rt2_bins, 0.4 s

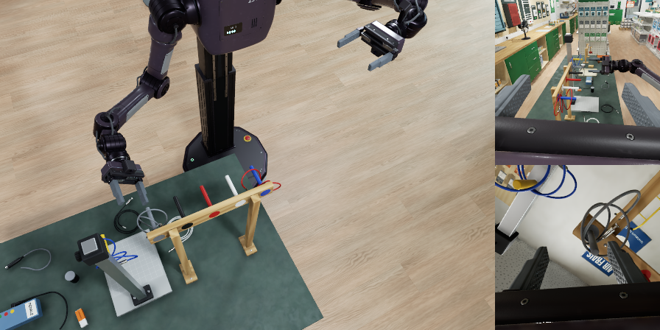R 523 -529 1204, 100 -1 0, 0 71 -70, 70. L 501 165 1474, 14 -99 -7, -98 -13 -12, 110. Base. Camera 1031 -470 2174, -42 26 -87, 44 89 5

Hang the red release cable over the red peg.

0 106 172 128 85 129 128 93 128 128 128 128 128 128 0 128 128 128
